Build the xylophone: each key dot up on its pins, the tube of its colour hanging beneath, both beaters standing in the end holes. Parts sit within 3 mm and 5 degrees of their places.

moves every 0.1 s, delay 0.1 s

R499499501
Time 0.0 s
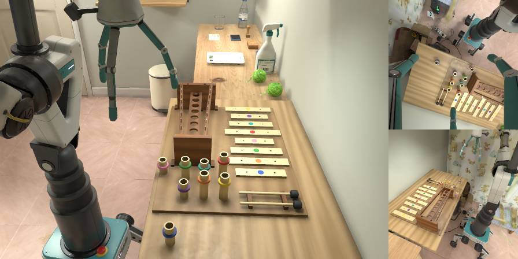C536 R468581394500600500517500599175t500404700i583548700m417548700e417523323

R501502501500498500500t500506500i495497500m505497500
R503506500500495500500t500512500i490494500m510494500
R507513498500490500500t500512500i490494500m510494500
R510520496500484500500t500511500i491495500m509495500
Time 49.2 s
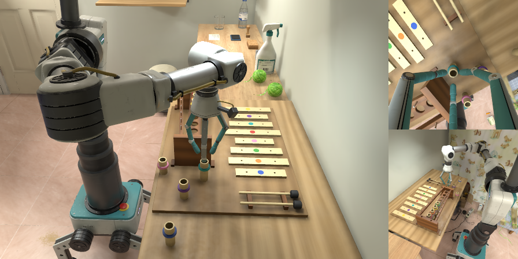C536 R510650426500600500409500458034t500477699i521512699m480512699e453568359

R499523501
R499523501
R499516501
hold
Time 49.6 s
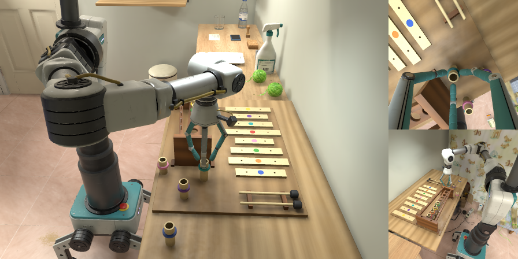C536 R510657426500600500410500457034t500477699i521512699m480512699e453571359

hold
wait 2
Rt500504501i496498500m504498500
Rt500508500
Rt500504500i496498500m504498500
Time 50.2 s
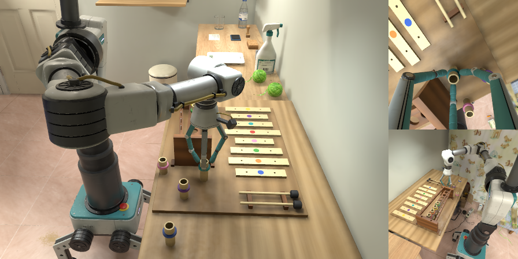C536 R510658426500600500410500457030t500479699i519511699m481511699e453571359

Rt500505500i496498500m504498500
Ri496498500m504498500
Rt500502499i497499499m503498499
Rt500506497i491495496m509494496
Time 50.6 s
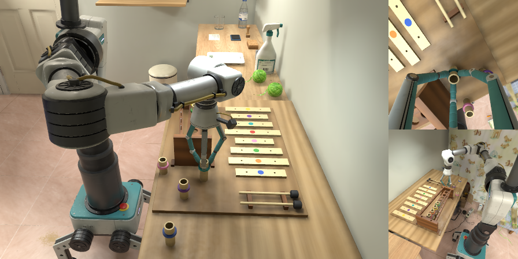C536 R510658426500600500410500457023t500484700i516509700m484509700e453571359

Rt500511496i485491494m516491494
R499494501t500512496i483491494m517490493
R499485501m517491494e495494499
R499471503m516491494
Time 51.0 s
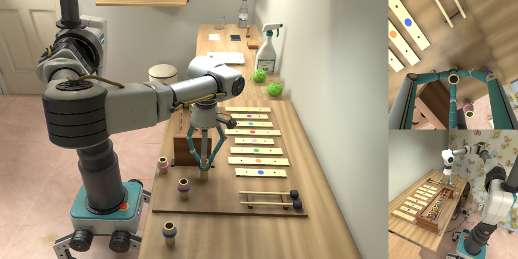C536 R510658426500600500410500457020t500484698i515508699m485509699e453571359

R499455505
R498443510
R497437516
R496438525500500501500e509473512
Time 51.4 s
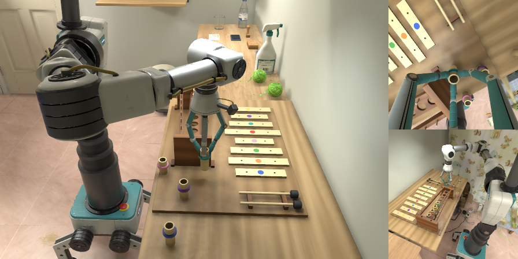C536 R509642427501600500410501457020t500485698i515509699m485509699e453565360

R495443536e516469518
R493452547e522467524
R492465556e527469529
R492479562500501501500e532472534
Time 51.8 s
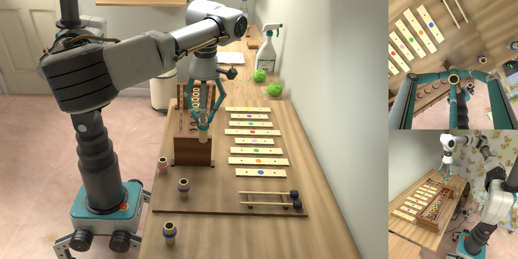C536 R508624440500600500410500457020t500485698i515509699m485509699e460553368

R491492566e534475537
R490503567
R490512567
R491520563
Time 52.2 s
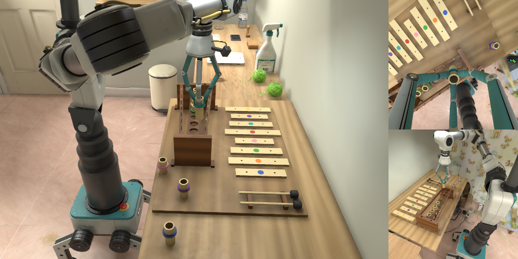C536 R505621462499600499409499458020t500485698i515509699m485509699e473544383

R492527558500500501500e535495543
R493529547
R494526532
R496519517
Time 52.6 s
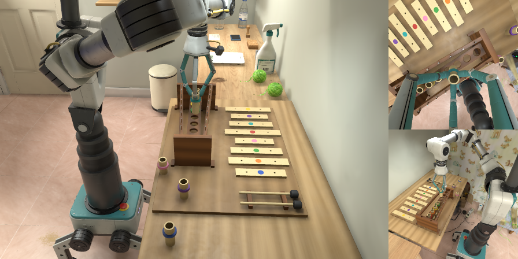C536 R502630481498600498409498458020t500485698i514509699m485509699e484543398

R497510507
hold
R499501501
hold
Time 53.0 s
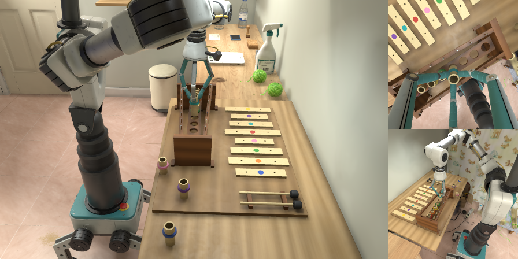C536 R502634483498600499409498458020t500485698i514509699m485509699e485544399

hold
Ri485490494m516490494
hold
R499500501
R500502502500500499500
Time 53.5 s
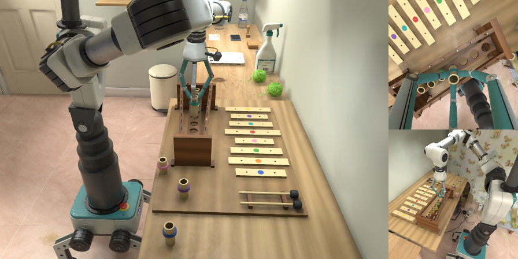C536 R502635483498600499409498458020t500485698i515509699m485508699e485544399

R500506502
R499510502
R499517501
R499525501
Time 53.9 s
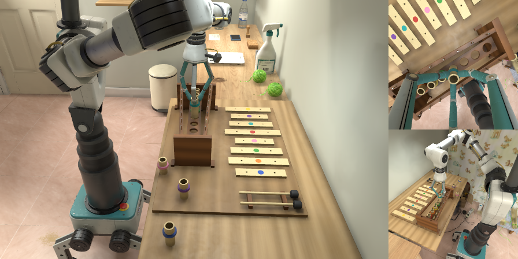C536 R502637483499600499409499458020t500485698i515508699m485508699e486545399

R499529501
R499528501
R499521501e505507503
Re502503501
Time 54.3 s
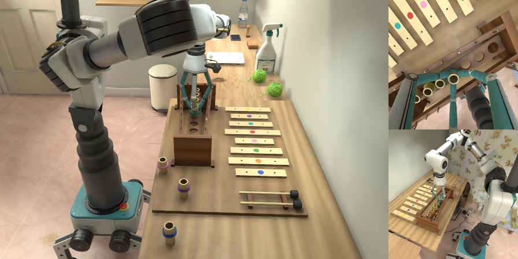C536 R502647483499600499409499458020t500485698i515508699m485508699e489549400

hold
hold
hold
hold
hold
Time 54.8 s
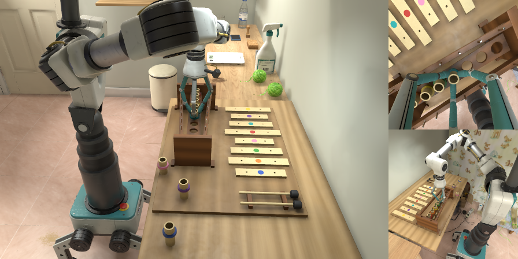C536 R502649483499600499409499458020t500484698i515508699m485508699e489549401

R499498501t500505498i492495497m508495497
R499496501t500499500i500500501m500500501
R499489501i501501500m499501500
R499481500t500499500i501501500m499501500
R498475491t500498500i502501499m498501499
R496473479t500497500
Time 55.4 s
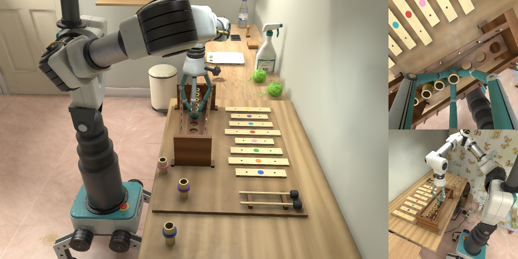C536 R502645483499600499409499457024t500482699i516510699m484510699e487547399

R493477461500499500500t500497500i503501500m497501500
R491482446t500497500i503501500m497502500
R489489436499498500500t500497501i502501501e454514442
R489493433499498500500e449519442
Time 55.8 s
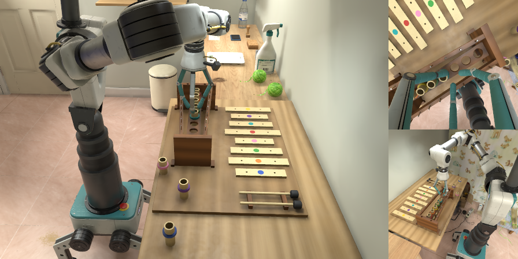C536 R500638469499600500410499457031t500479699i519511699m481511699e475549382

R489497433t500498501i501501501e447524446
R489500433499498500500e445531449
R489503433e441535451
R488505433e439539456
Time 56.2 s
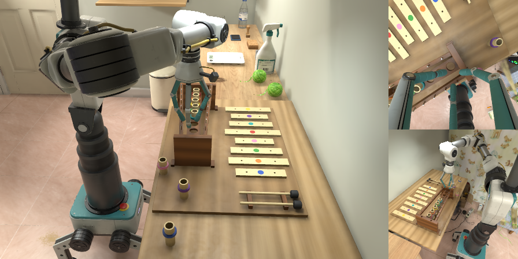C536 R497637445500600500411500455034t500476700i520512700m480512699e457559364

R489506433499499500500e438542462
R489508433499498500500
R489509433
R489510433
